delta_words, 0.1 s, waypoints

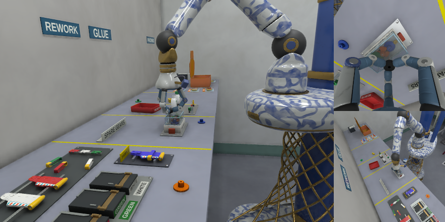R 0 216 828, 0 100 1, -99 0 -13, 20, tips 0 -17 130, 15 8 131, -18 7 131. Base. Camera 282, -1 25 97, 100 4 0

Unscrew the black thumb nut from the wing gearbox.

R left 3 near 2 ccw 37 close 15t500510495i487493490m518495488 B501500500
